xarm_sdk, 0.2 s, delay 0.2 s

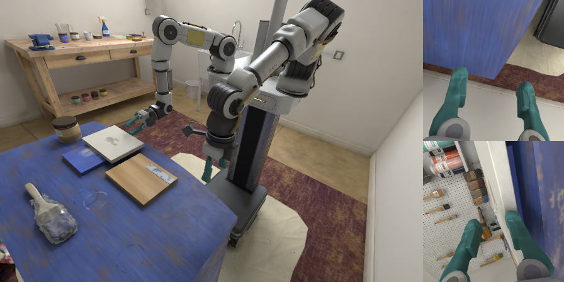R 512 -297 904, 98 0 -21, -21 0 -98, 29. L 563 160 999, 5 0 -100, -100 0 -5, 60. Camera 892 350 1357, -69 -44 -57, -59 80 9
right.set_servo_cartesian([512.0, -297.5, 904.3, -102.0, 0.0, -90.1])
right.set_gripper_position(343)
left.set_servo_cartesian([563.0, 160.0, 998.9, -177.2, 0.3, -90.1])
left.set_gripper_position(710)

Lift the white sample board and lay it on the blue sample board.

right.set_servo_cartesian([526.8, -297.5, 905.1, -101.9, 0.0, -90.1])
left.set_servo_cartesian([563.1, 159.8, 998.9, -177.2, 0.3, -90.1])
